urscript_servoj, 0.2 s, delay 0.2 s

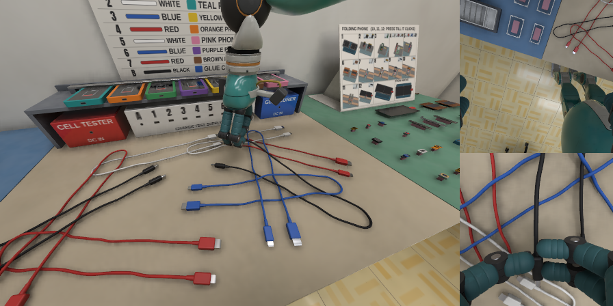R joints 74 63 -78 108 82 -74 -60, 423 -222 47, 0 1 -100, -52 85 1, 3, tips 0 -10 128, 12 8 129, -12 11 130. L joints -3 145 30 86 -36 101 -69, 346 331 490, 0 0 -100, 0 -100 0, 126, tips 0 75 145, 12 -74 147, -12 -74 147. Torso joints 485. Base. Head -32 39. Camera 181 -45 253, 66 -41 -63, -53 -85 0
servoj([1.2878, 1.1043, -1.3686, 1.8780, 1.4279, -1.2984, -1.0552]) # right
rq_move(249) # right
set_thumb([0.000, -0.010, 0.128]) # right
set_index([0.012, 0.008, 0.129]) # right
set_middle([-0.012, 0.011, 0.130]) # right
servoj([-0.0452, 2.5289, 0.5171, 1.4994, -0.6269, 1.7622, -1.2057]) # left
rq_move(0) # left
set_thumb([0.000, 0.075, 0.145]) # left
set_index([0.012, -0.074, 0.147]) # left
set_middle([-0.012, -0.074, 0.147]) # left
set_torso([0.485])
set_base([0.000, 0.000, 0.0000])
set_head([-0.5602, 0.6823])

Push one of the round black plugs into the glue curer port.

servoj([1.2116, 1.2747, -1.3356, 1.8703, 1.4583, -1.2520, -0.9656]) # right
rq_move(255) # right
set_thumb([0.000, 0.004, 0.119]) # right
set_index([0.012, -0.002, 0.123]) # right
set_middle([-0.012, -0.003, 0.122]) # right
set_base([0.000, 0.000, -0.0001])
